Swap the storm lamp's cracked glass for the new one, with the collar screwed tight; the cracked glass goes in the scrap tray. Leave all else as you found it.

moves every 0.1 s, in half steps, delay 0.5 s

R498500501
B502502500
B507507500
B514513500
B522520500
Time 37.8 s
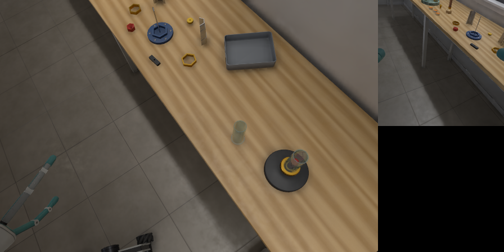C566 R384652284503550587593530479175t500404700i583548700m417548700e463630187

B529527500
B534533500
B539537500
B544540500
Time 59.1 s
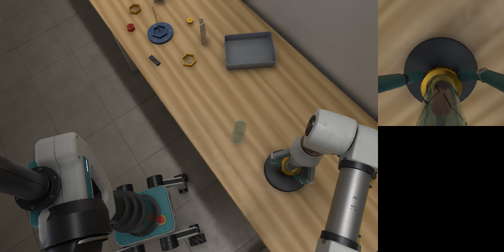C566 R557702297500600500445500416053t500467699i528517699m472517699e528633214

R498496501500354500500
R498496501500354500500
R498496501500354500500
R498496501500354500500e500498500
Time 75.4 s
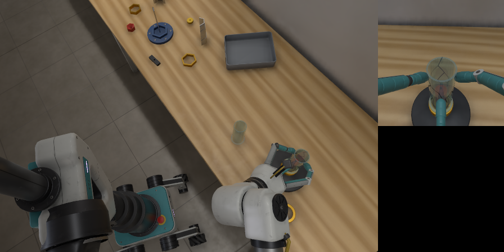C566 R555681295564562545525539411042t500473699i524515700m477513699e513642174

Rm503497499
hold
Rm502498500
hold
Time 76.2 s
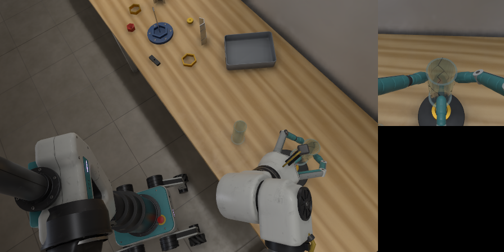C566 R555661296561566544524538410038t500472699i523515699m482511698e515631178

R481492619498494499500
R477494641498490499500e544486624
R475496651498486501500i493491498m502498500e537488629
R474496653498482501500m500499500e528488624
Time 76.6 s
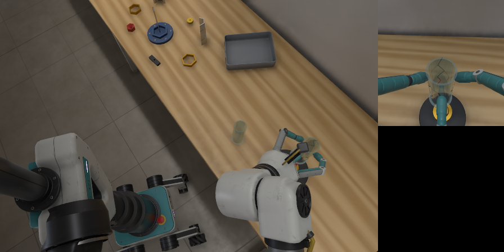C566 R555660298561566544524538411038t500473699i524515699m482512698e516631179

R474496653499480502500e520498624
R475498651500480500500e512502620
R477496651500478500500
R477496651498476499500
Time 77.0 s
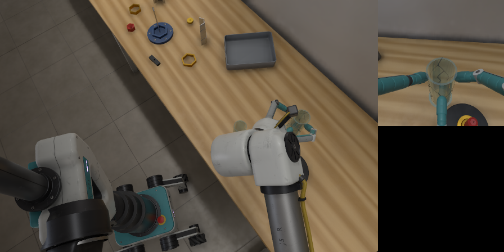C566 R552660318559567546527537411038t500473699i524515699m482512698e524629197

R477496651498476501500
R475498651498476499500
R475498651500476500500
R477498651500476500500
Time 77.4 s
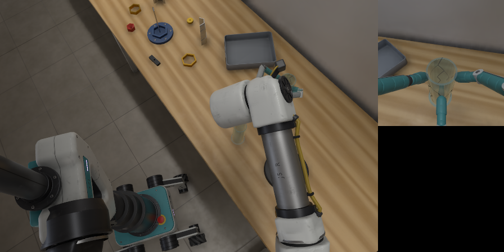C566 R548660345552568551537536414038t500473699i524515700m482511698e528627221

R477500651500476500500i493491497m502498499
R477512649500478500500m500499500
R477530643500480500500
R481566621500482500500
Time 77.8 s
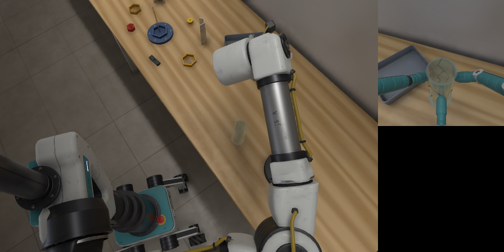C566 R544660372544570556548534419038t500473699i524515700m482511698e527627243

R486598596500482500500
R492624558501486498500m502499500
R496632528501490498500
R497616510501494498500m500500499
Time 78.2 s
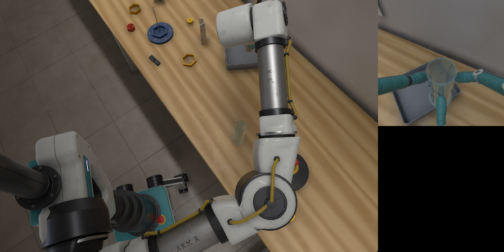C566 R540661399535571561559534427038t500472699i524515699m482510698e520628265

R498590501
R498560499
R497542497m502499500
Rm500500501
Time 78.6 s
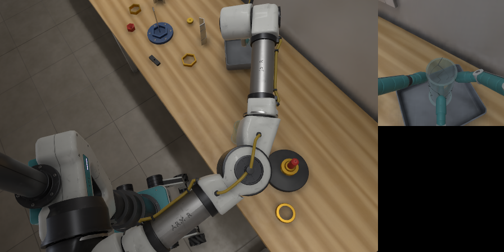C566 R537679415529572563565533432038t500472699i524515699m483510698e513636280

R499508498t500505499i495493498m501499500
R498500499t500502500i498498500
Rt500499500i501500500m499500499
Rt500499500i501501500m498501500
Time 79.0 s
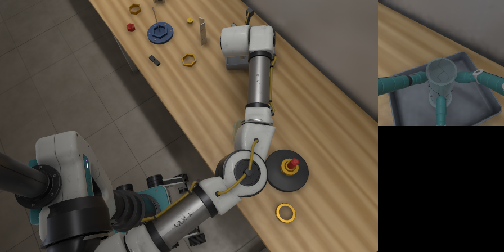C566 R537694416528572564567533434038t500472699i524515699m482511697e512646280

Rt500498500i502501500m497502500
Rt500498500i502501500m497502500
Rt500494500i505502500m493504501
Rt500491500i508504500m488507502
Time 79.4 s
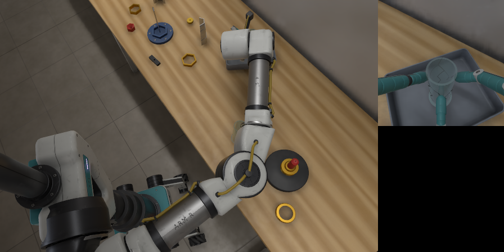C566 R537696416528572564567533434039t500472699i524516700m483510697e512647280

Ri507503500m489506502
Rm492504501
hold
Rm498501500
hold
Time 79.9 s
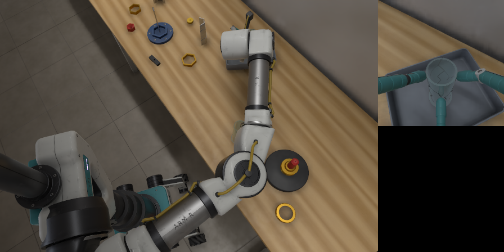C566 R537697416528572564567533434047t500468699i527517700m478513697e512647280

hold
hold
hold
R499498498
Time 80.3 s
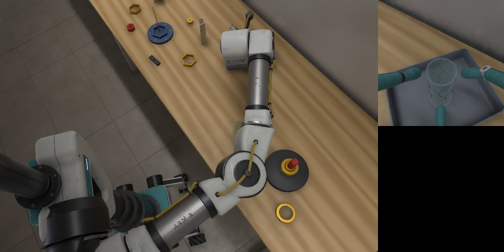C566 R537696416528572564567533434066t500461699i534520700m466519699e512647280

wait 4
R495476495t500499500i501500500m499501500
R492452485
R487420463502500501500t500499500
R481406441504498499500
R480412409507498498500
R474430383507496498500
